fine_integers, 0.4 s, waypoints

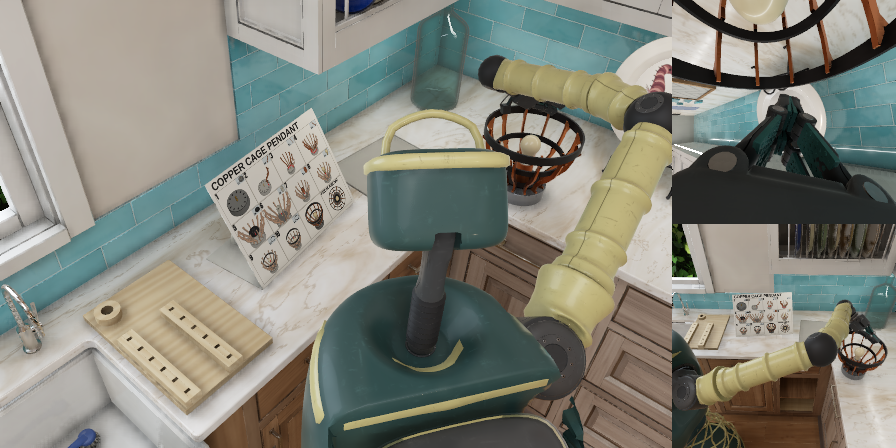R 827 -688 280, -2 -86 -52, 92 -22 32, 0. Base. Camera -445 258 1143, 72 -19 -66, -24 -97 1
82713,-68800,28006,18368,12086,-7115,0,0,0,0

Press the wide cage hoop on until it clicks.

87114,-73768,27361,12726,12764,-8861,0,4,1,1
